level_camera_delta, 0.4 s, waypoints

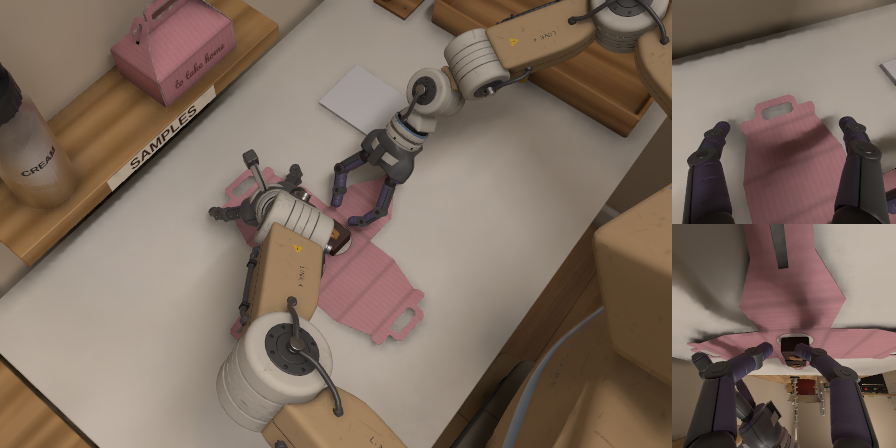R 33 970 501, -53 74 -41, 62 0 -79, 25, tips 0 -21 146, 0 20 147. L -113 966 530, -29 74 60, 86 -7 50, 126, tips 0 74 146, 0 -73 147. Base. Camera 1003, 1 90 44, 100 -2 0

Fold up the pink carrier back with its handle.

R499514499500500500491t500505499i500493499 L500500500t500500500i500499500 B500500500
